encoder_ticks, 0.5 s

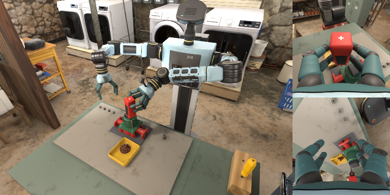R joints 97 74 -85 100 -81 90 66, 482 -348 191, 13 17 -98, -78 63 1, 80, tips 19 -48 131, 19 48 131, -19 48 131, -19 -48 132. L joints 107 12 -104 99 -141 52 -5, 572 -128 249, 78 -45 -45, -50 -87 0, 35, tips 20 25 130, 19 -26 131, -19 -25 131, -19 26 131. Torso joints 725. Base. Camera 1096 223 766, -71 -36 -60, -44 90 -2
3150,2891,1080,3190,1129,3071,2799,80,19,-48,131,19,48,131,-19,48,131,-19,-48,132,3263,2183,865,3171,441,2638,1994,35,20,25,130,19,-26,131,-19,-25,131,-19,26,131,725,0,0,2048

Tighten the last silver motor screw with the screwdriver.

3149,2886,1079,3182,1128,3070,2796,80,19,-48,131,19,48,131,-19,49,131,-19,-48,132,3245,2179,857,3166,418,2634,2004,20,19,-7,116,18,19,103,-20,20,104,-20,-20,104,725,0,0,2048
